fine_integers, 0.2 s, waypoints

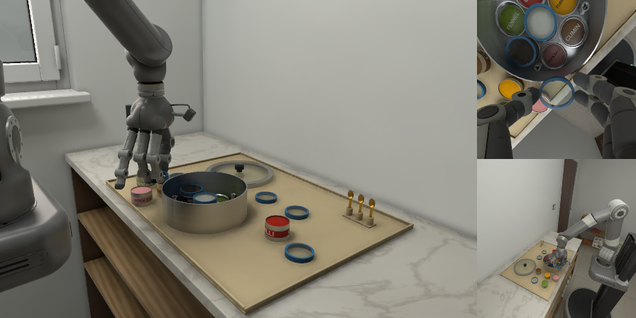R 425 157 982, 0 -1 -100, -83 -56 1, 54, tips 0 -39 176, 30 34 177, 0 38 178, -30 106 171. Base. Camera 25 -630 1300, 61 73 -32, 77 -64 1
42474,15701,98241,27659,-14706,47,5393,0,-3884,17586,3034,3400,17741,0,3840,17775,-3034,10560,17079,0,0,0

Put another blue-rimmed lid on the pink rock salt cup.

42297,21564,96729,28396,-13391,-28,3916,0,-3551,17542,3034,3438,17734,0,3359,17685,-3034,10550,17088,-3,0,5
